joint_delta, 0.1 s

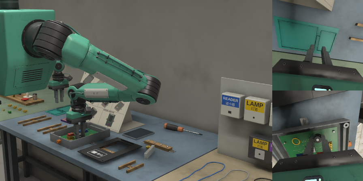R joints 58 23 -103 118 -129 83 11, 338 -26 33, 1 -1 -100, -100 1 -1, 22. L joints 63 63 -87 90 77 -69 -62, 561 456 68, 0 1 -100, -100 0 0, 23. Torso joints 784. Base. Camera -654 -1344 638, 70 68 -23, 70 -72 0

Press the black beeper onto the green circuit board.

R498499493493496491499478 L500500500499500500499500 B500500500
